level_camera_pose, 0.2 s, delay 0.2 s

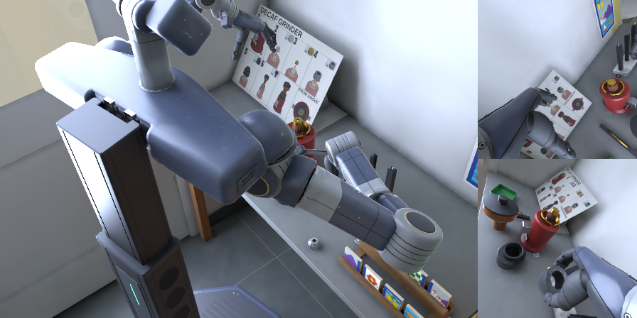R 166 1070 956, -1 100 0, 10 0 99, 51, tips 15 12 125, 24 77 125, 6 79 126, -10 42 56, -22 41 51. L -28 887 1280, 0 100 0, -97 0 -26, 96, tips 15 12 123, 21 -106 124, 4 -106 125, -13 -107 122, -28 -104 102. Base. Camera 1981, -6 72 69, 100 8 0
R541767489499600500510500599051t500500500i500500500m500500500r500500500l500500500 L493722570500600500403500474096t500500500i500500500m500500500r500500500l500500500 B500500500

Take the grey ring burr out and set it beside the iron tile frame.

R544789484500600499518501598036t501521497i499489499m500489498l501500501
